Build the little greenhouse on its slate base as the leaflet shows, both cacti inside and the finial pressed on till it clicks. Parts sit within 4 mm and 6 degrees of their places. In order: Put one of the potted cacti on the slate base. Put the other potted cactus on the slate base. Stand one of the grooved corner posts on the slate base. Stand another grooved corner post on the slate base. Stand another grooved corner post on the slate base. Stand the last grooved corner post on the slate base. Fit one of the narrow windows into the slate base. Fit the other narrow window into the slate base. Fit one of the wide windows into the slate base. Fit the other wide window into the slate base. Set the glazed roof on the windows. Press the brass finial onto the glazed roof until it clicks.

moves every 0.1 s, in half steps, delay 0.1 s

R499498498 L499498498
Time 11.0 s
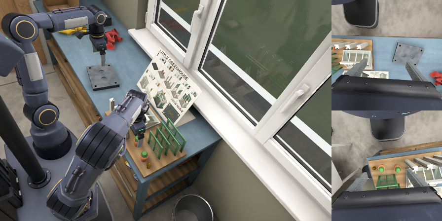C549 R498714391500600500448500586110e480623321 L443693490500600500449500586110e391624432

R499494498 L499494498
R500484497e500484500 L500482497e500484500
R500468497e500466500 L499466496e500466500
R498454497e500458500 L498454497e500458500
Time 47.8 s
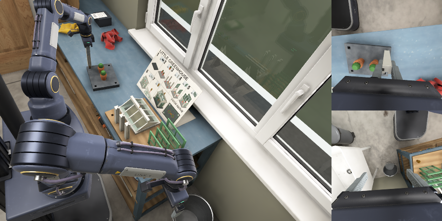C549 R532688315500600500457500590110e461597302 L412736552500600500460500592021e395634490

L499508499
L499508499
L499508499
L499506499
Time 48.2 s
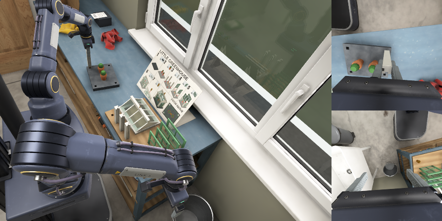C549 R532688315500600500457500590110e461597302 L412739552500600500460500592021e395635491

L497506497
L499508496
L500510497
hold
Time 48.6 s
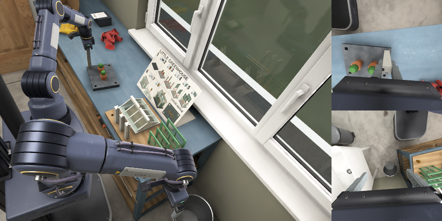C549 R532688315500600500457500590110e461597302 L412741552500600500460500592021e395636491

L499500499
hold
hold
L500498497500500500515
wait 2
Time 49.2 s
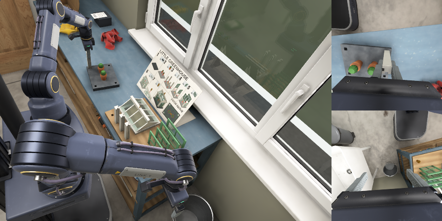C549 R532688315500600500457500590110e461597302 L412741552500600500460500592021e395636491

hold
L499498499
hold
L499486499
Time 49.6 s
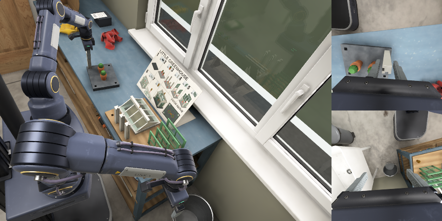C549 R532688315500600500457500590110e461597302 L412742552500600500460500592036e395636491

L499466499
L500442494500490500500
L503422489500476500500
L510418479500466500500
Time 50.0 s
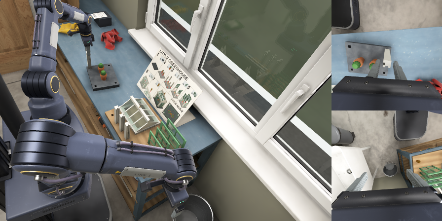C549 R532688315500600500457500590110e461597302 L412730551500600500452500588036e395630487

L517428469500464500500
L523444455500462500500
L530460442500462500500
L538474430500462500500
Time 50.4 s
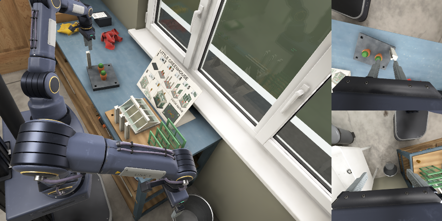C549 R532688315500600500457500590110e461597302 L417718542500600500429500571036e397618478

L543490418500464500500
L548502411499464499500e505466462
L551508409499462499500e506472466
L551510406499462501500e510474468
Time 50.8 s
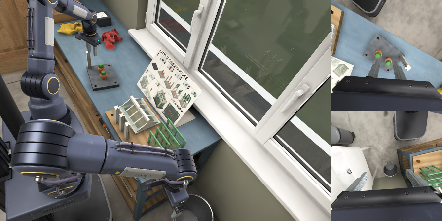C549 R532688315500600500457500590110e461598302 L428718524500600500412500548036e399610469

L552508404500464500500
L552510404499464499500
L552510404499462499500
L552510407500462500500
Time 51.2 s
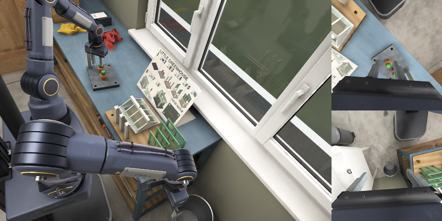C549 R532688315500600500457500590110e461597302 L439720503500600500403500522036e402606463

L551510406500462500500
L552510404499462499500
L552510404499462499500
L551510406500462500500
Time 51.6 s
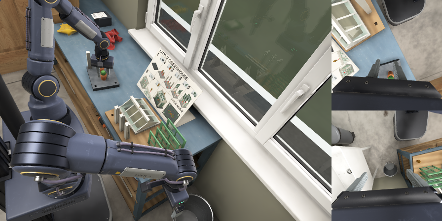C549 R532688315500600500457500590110e461597302 L451723483500600500400500494036e407604459

L551512406500462500500
L552512404499462499500
L551510406499462499500
L552510404499462499500
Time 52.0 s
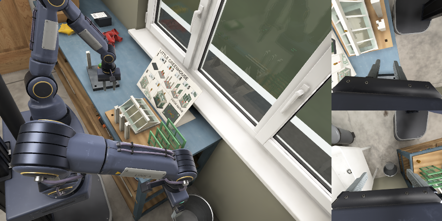C549 R532688315500600500457500590110e461597302 L463725462500600501406500466036e417603455

L551510409499464499500e557504478
L542512423499468499500
L527516448500478500500
L514516472500488500500
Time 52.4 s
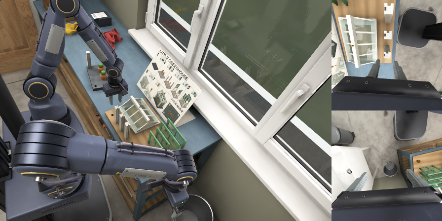C549 R532688315500600500457500590110e461597302 L472728445500600501416500446036e429604450

L504508490
hold
hold
hold
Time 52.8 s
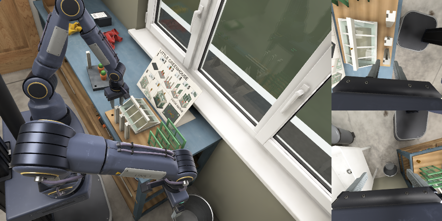C549 R532688315500600500457500590110e461597302 L473730444500600500417500444036e431605449

hold
L497500503
hold
hold
hold
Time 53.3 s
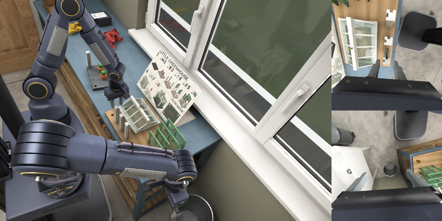C549 R532688315500600500457500590110e461597302 L472730445500600500417500444036e431605450

L497510500
L499524501
L499538501
L499546501
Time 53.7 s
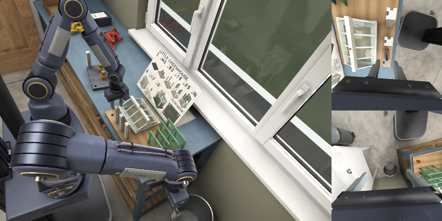C549 R532688315500600500457500590110e461597302 L473735445500600500417500444036e436607450

L497540500
L497530500
L497514500
hold
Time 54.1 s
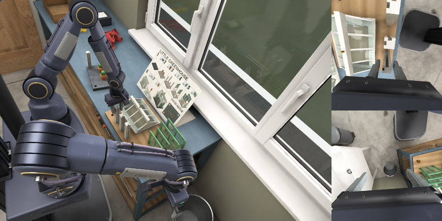C549 R532688315500600500457500590110e461597302 L472742445500600500417500444036e442611450

hold
L499500499499500499475
hold
L497500500500500500500
hold
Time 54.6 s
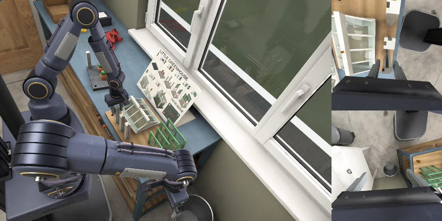C549 R532688315500600500457500590110e461597302 L473742445500600500417500444036e442611450

hold
hold
hold
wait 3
L499478501
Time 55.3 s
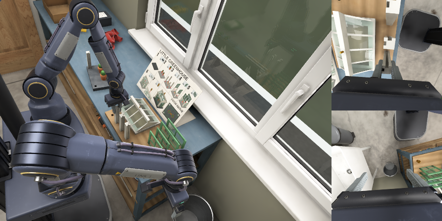C549 R532688315500600500457500590110e461597302 L472742445500600500417500444021e442611450

L499456504500504500500
L493442518500518500500
L487444541500530500500
L481458569500534500500
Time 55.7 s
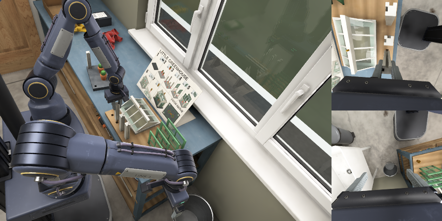C549 R532688315500600500457500590110e461597302 L472732448500600500412500452021e430606453

L475474589500534500500
L473484596500534500500
L472486600500536500500
L472486600500536500500e460512533
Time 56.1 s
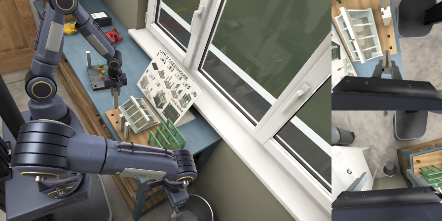C549 R532688315500600500457500590110e461597302 L467727467500600500403500477021e419606460

L472486600500536500500e463512531
L472486597501534501500e473512527
L472484600503536500500
L472484600501536499500
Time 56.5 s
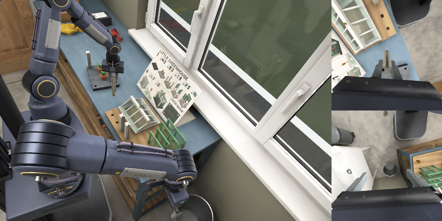C549 R532688315500600500457500590110e461597302 L461724489500600500400500503021e412609466

L472486600500536500500
L472486600501536501500
L473486599500536500500
L472484597501534499500
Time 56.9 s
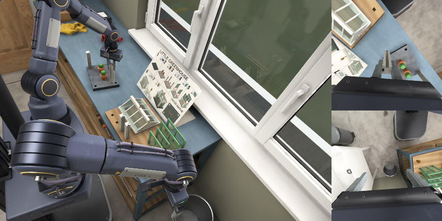C549 R532688315500600500457500590110e461597302 L455721511500600500405500530021e409614473

L471486599501534499500
L472486600501536501500
L473486599501536501500
L473484599501536499500
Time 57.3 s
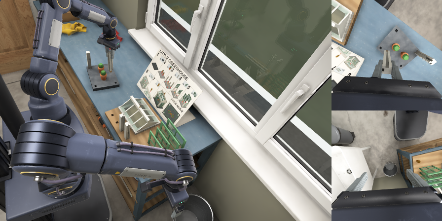C549 R532688315500600500457500590110e461597302 L449718533500600499416500554021e408622481

L473486599501536499500
L473494593503536500500
L476506585503536500500
L481524566500536500500
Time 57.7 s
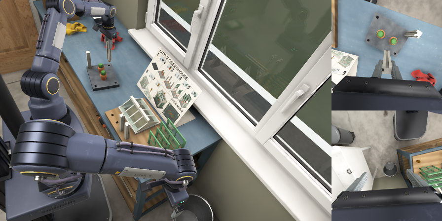C549 R532688315500600500457500590110e461597302 L444716555500600500434500575021e409635490

L487542549500534500500
L491558534503534500500
L493566518503530500500
L496558507503520500500
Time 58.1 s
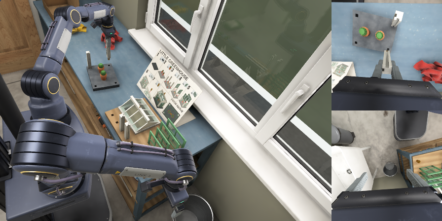C549 R532688316500600500457500590110e461597302 L441727565500600500455500589021e411649496

L499542501e496526510
L500520497
hold
hold
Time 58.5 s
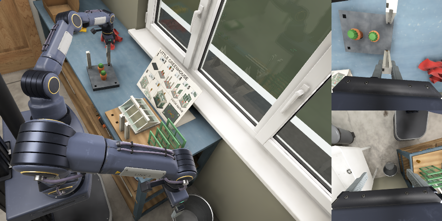C549 R532688315500600500457500590110e461597302 L441735565500600500461500592021e410652497

hold
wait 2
L499496496
hold
hold
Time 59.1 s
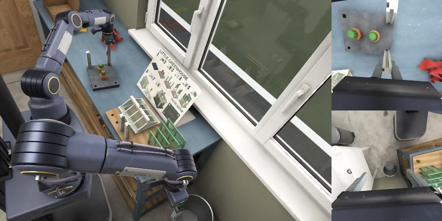C549 R532688315500600500457500590110e461597302 L441735565500600501460500592021e410651497

L500498497
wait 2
L500502497
L500506497
L500508497500502500500
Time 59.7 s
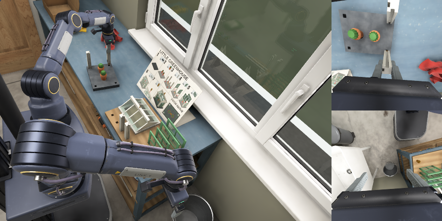C549 R532688315500600500457500590110e461597302 L442736565500600500460500592021e410652497

L499508499
L499508499
L497508497
L497508497
